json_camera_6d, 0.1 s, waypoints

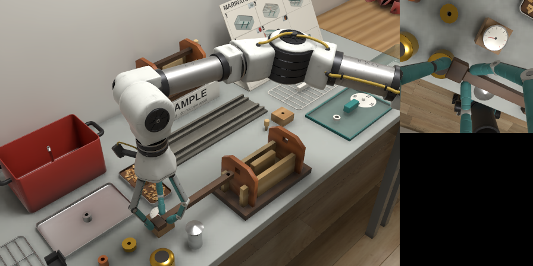R -80 183 972, 4 77 64, 80 -41 45, 26, tips 0 -30 203, 11 6 197, -13 7 197. Base. Camera 865, -3 -77 -63
{"arm": {"position": [-0.080, 0.183, 0.972], "rotation": [-0.605, -0.491, 0.627, 0.796, -0.410, 0.446], "gripper": 0.026, "thumb": [0.000, -0.030, 0.203], "index": [0.011, 0.006, 0.197], "middle": [-0.013, 0.007, 0.197]}, "base": [0.000, 0.000, 0.000]}

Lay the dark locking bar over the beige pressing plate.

{"arm": {"position": [-0.073, 0.178, 0.976], "rotation": [-0.605, -0.491, 0.627, 0.796, -0.411, 0.446], "gripper": 0.011, "thumb": [0.000, -0.026, 0.203], "index": [0.001, 0.002, 0.193], "middle": [-0.003, 0.003, 0.194]}, "base": [0.000, 0.000, 0.000]}
